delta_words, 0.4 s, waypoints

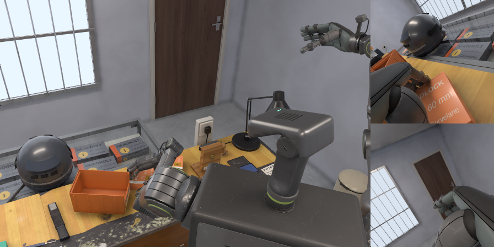R 438 398 1124, -86 42 30, 25 -16 95, 114, tips 18 -13 147, 25 124 148, 5 125 149, -15 125 145, -33 123 122. L -151 1162 1218, -14 99 0, 99 14 -1, 114, tips 19 13 146, 25 -128 147, 4 -123 149, -15 -124 145, -32 -114 127. Camera 1195, 3 57 82, 100 -5 0

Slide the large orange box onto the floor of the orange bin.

R right 0 tipaway 0 L left 1 up 10 near 1 tipaway 0 close 9t499466504i499525506m501509501r501505501l499496498
